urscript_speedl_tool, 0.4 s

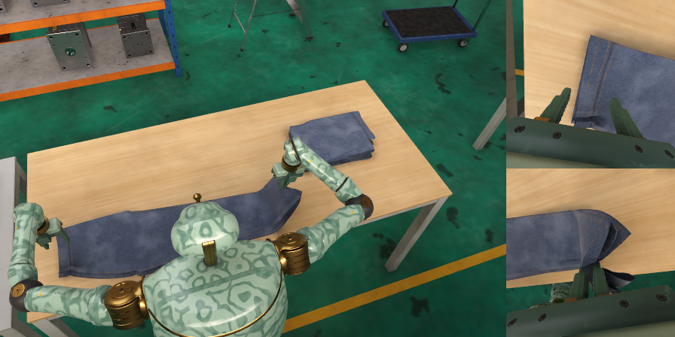R 141 1258 900, -14 99 -4, 94 14 31, 8. L -699 1365 704, 9 100 3, 94 -9 33, 66. Base. Camera 1437, 2 79 62, 100 -2 0

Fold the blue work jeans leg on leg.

speedl(in_tool([0.002, -0.199, -0.032, -0.24, 0.00, 0.00]), a=5) # right
rq_move(244) # right
speedl(in_tool([0.000, 0.000, 0.000, 0.00, 0.00, 0.00]), a=5) # left
rq_move(103) # left
set_base([0.000, 0.000, 0.000])
